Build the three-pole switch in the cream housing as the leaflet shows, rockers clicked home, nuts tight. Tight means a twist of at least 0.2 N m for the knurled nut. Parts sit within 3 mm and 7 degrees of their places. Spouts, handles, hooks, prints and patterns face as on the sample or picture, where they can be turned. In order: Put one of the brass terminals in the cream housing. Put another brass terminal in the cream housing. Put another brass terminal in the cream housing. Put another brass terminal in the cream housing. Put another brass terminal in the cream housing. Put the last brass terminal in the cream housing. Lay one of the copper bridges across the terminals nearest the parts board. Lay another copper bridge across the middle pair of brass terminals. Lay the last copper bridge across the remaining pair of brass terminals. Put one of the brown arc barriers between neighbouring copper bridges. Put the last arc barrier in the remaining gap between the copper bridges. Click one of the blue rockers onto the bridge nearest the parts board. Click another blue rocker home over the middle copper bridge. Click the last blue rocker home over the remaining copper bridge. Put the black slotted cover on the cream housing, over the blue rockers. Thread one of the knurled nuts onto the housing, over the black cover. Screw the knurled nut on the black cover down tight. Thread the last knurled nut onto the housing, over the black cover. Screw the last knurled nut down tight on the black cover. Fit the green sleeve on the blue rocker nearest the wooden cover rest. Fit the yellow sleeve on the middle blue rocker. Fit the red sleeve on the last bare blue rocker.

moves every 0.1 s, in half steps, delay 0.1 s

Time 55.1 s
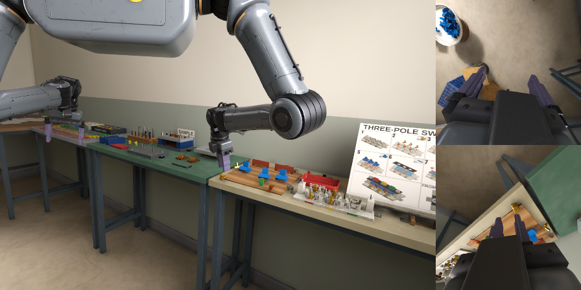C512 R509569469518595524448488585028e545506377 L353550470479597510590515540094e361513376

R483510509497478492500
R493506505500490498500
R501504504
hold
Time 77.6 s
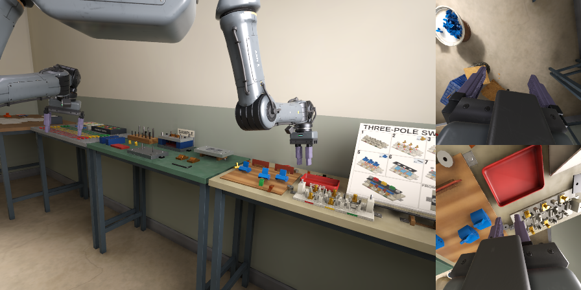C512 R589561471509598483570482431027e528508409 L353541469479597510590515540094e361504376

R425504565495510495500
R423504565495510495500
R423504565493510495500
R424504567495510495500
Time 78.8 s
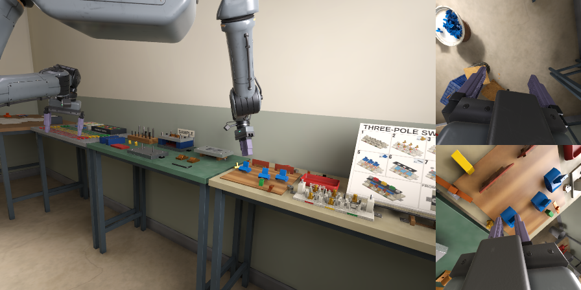C512 R538566515518593467548462421027e522499445 L352541470479597510590515540094e361504376

R461524533497506496500
R481510517500504498500
R494506503
R500506498
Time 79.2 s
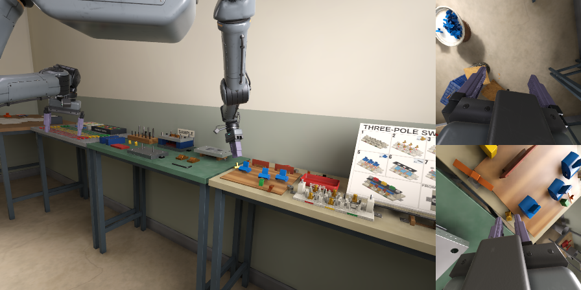C512 R529571523520591464543459420027e515492457 L352541470479597510590515540094e361504376

hold
R502502500
hold
hold
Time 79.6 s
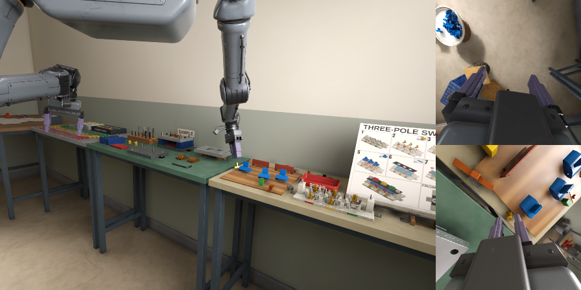C512 R529572523520591465543459419027e515492457 L352541470479597510590515540094e361504376

hold
R502504500500498502500
R506508497502498502500
R507516491
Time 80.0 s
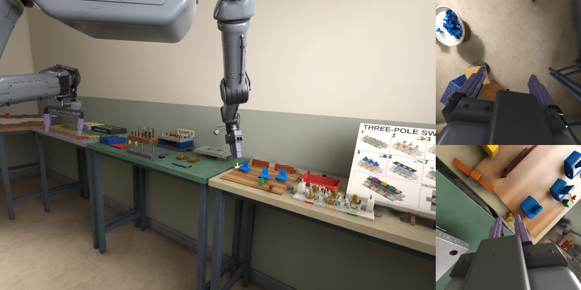C512 R529572523519592465544460420027e515492457 L352541470479597510590515540094e361504376

R506526489
R506530489
R505528491
R503520491
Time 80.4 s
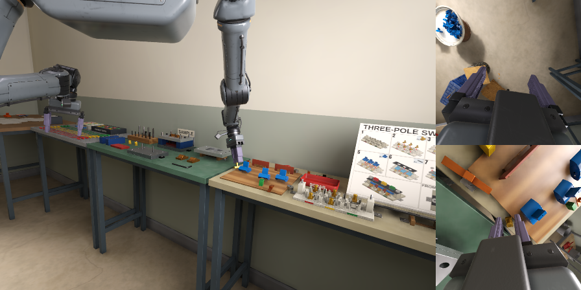C512 R531578521519592466544461419027e515493456 L353541470479597510590515540094e361504376

R501510496
hold
hold
R500500502500500500473
hold
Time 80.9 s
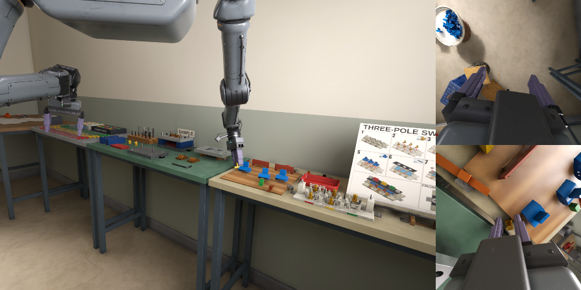C512 R531580520519592466544461419027e515493456 L353541470479597510590515540094e361504376

R500500500
hold
hold
hold
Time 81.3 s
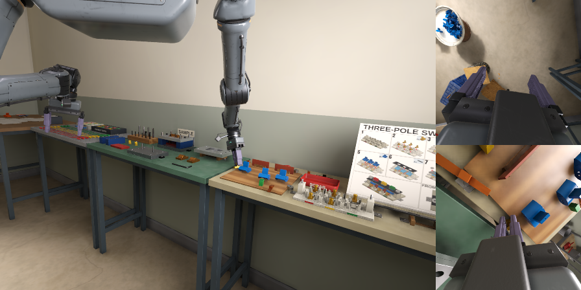C512 R531580520519592466544461419010e515493456 L353541470479597510590515540094e361504376

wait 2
R500494500
R500482500
R500462500
R504444497500502500500
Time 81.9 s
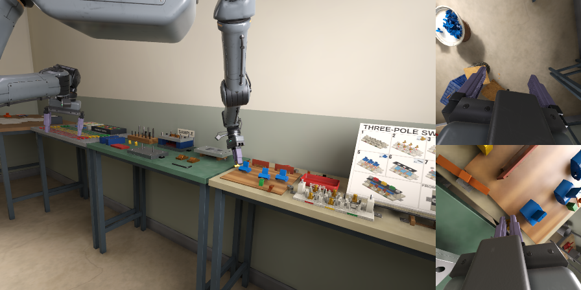C512 R531577520519592466544461419010e516494455 L352541470479597510590515540094e361504376

R512434484504512497500
R521436468507524493500
R540454445511538490500
R553472427516550487500
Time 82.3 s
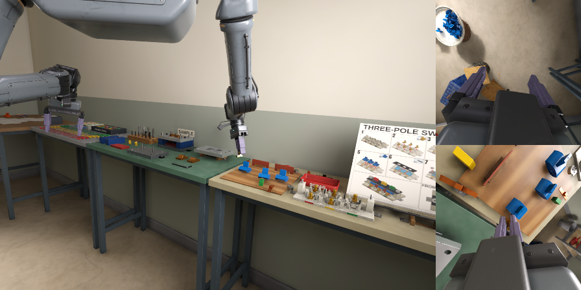C512 R534563515518593468532463413010e521499445 L352541470479597510590515540094e362504376

R561488415516554487500
R563498413516556487500
R563502415516558487500
R563502415514556488500e518512412
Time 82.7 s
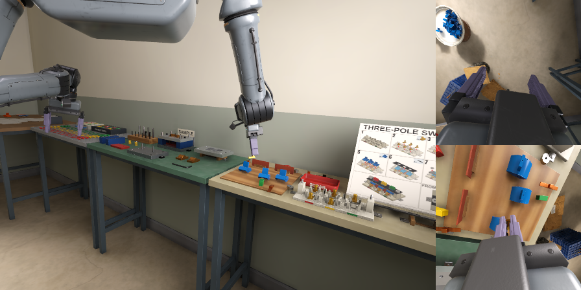C512 R548561496515595473489475404010e530505425 L353541470479597510590515540094e362504376

R563502413515556490500e511508415
R561502415515558492500e505504420
R561500415515558492500
R561500415513556492500
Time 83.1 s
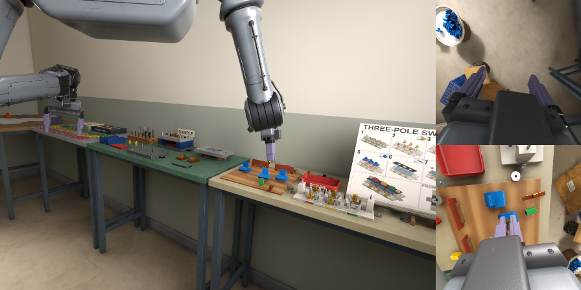C512 R562561477511597479447488416010e533507406 L353541469479597510590515540094e362504376

R563502415513556492500
R563502415513558494500
R561500415511558494500
R562500417511558494500
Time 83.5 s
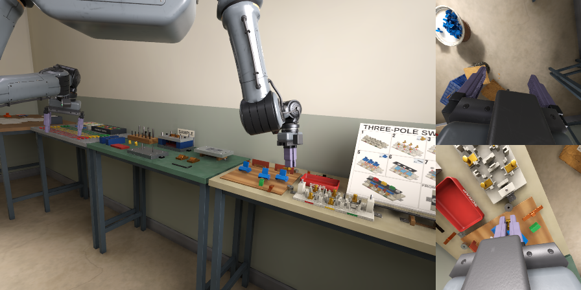C512 R576561458508599485415499447010e528507394 L352541469479597510590515540094e362504376

R563502417512558496500
R562502417510558498500
R562500417510558498500
R563500417510558498500
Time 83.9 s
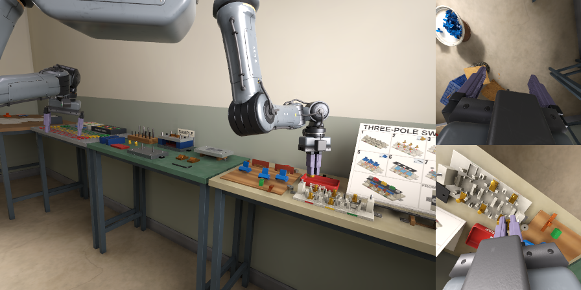C512 R590561439505600491401504491010e522508391 L352541470479597510590515540094e361504376

R562502417508558501500
R562502419508558501500
R559508426507554503500
R550520435507550503500
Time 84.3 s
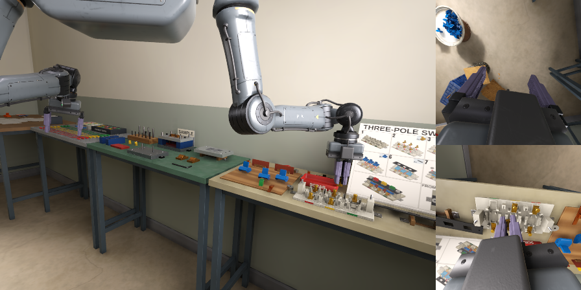C512 R604562420502600497407503536010e523509397 L353541469479597510590515540094e362504376

R534534458504534501500
R513542482502516502500
R504534497500506500500
R503520504
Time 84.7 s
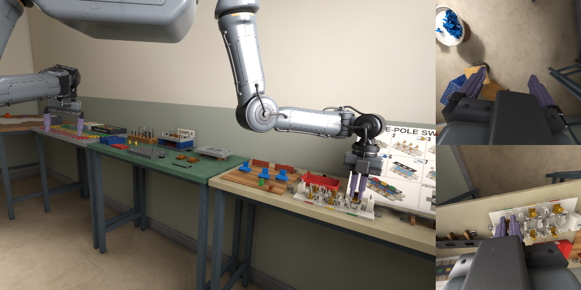C512 R610569411499600500417499556010e528508407 L352541470479597510590515540094e361504376

R500510502
R500506502
hold
hold
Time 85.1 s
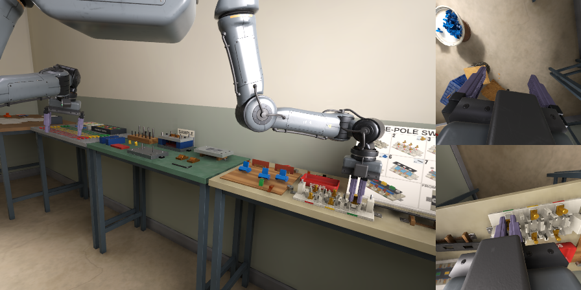C512 R610572412500600500417500556010e528508410 L352541469479597510590515540094e361504376

hold
R500500500
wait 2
R500508500502498500500
R500516498506498499500
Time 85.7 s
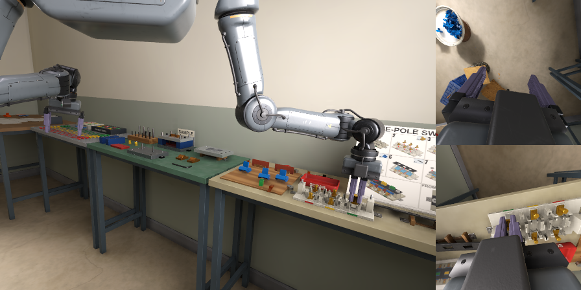C512 R610572412500600500417500555010e528508410 L353541470479597510590515540094e361504376

R502520500508500497500
R502520500509500494500
R500518500
R498514500
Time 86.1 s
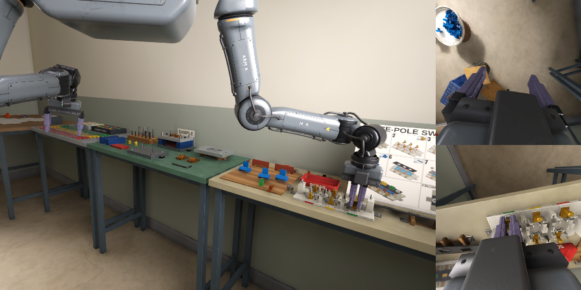C512 R610576412502600506416498555010e526508417 L353541470479597510590515540094e361504376

R496506501
R492504503
R494504501
R498506498
